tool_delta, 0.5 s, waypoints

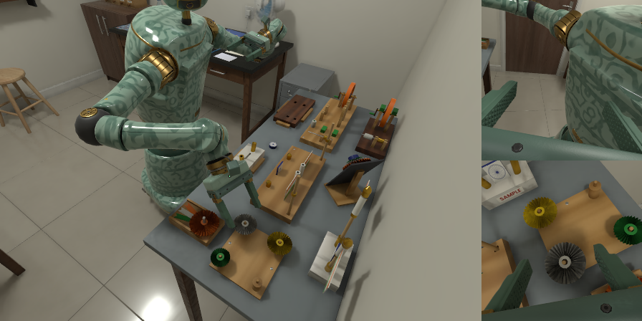R 27 522 374, 43 77 -47, -74 0 -67, 80. L 6 367 1042, -75 25 -61, -63 -4 77, 110. Camera 597, 2 68 74, 100 -4 0

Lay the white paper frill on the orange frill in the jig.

R489500526500500500490 L500500500
